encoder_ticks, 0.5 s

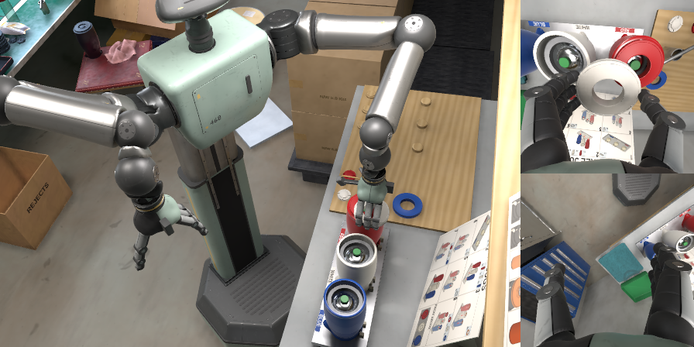R joints -2 136 22 124 -74 47 50, 383 -351 1368, -1 0 -100, 0 100 0, 126, tips 0 -75 145, 23 74 147, 0 74 147, -23 74 147. L joints 100 37 -113 112 -71 1 106, 473 180 1069, -1 0 -100, -54 84 1, 91, tips 0 56 145, 23 -48 147, 0 -53 146, -23 -48 147. Torso joints 918. Base. Camera 1053 -482 2300, -56 32 -76, 62 78 -12
2030,3590,2300,3455,1205,2579,2622,126,0,-75,145,23,74,147,0,74,147,-23,74,147,3186,2473,758,3322,1237,2061,3254,91,0,56,145,23,-48,147,0,-53,146,-23,-48,147,918,0,0,2048

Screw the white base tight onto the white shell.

2031,3589,2301,3457,1206,2579,2624,126,0,-75,145,23,74,147,0,74,147,-23,74,147,3103,2308,799,3166,1238,2044,3491,76,0,30,144,23,-36,147,0,-34,146,-23,-35,146,918,0,0,2048
